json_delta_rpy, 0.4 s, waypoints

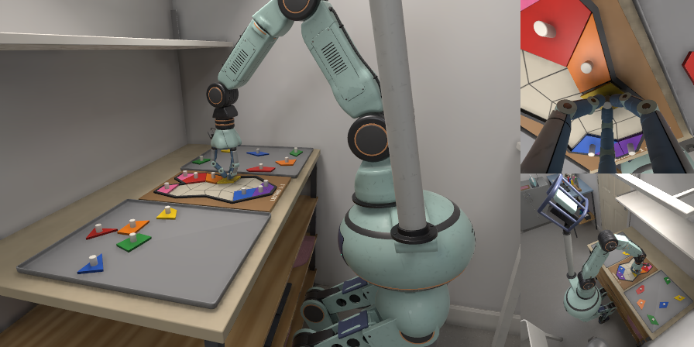R 401 -77 40, -1 0 -100, -91 -42 1, 8, tips 0 -12 146, 11 6 146, -10 6 146. Base. Camera -13 917 404, 28 -90 -33, -96 -28 -4

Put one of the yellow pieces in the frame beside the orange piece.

{"arm": {"position": {"x": 3.1, "y": -4.1, "z": -1.8}, "grip": 0.00, "thumb": {"thumb_x": 0.0, "thumb_y": 8.0, "thumb_z": -4.0}, "index": {"index_x": -9.0, "index_y": -5.0, "index_z": -5.0}, "middle": {"middle_x": 9.0, "middle_y": -7.0, "middle_z": -5.0}}, "base": {"forward": 0.2, "left": -0.5, "turn_left": 0.0}}
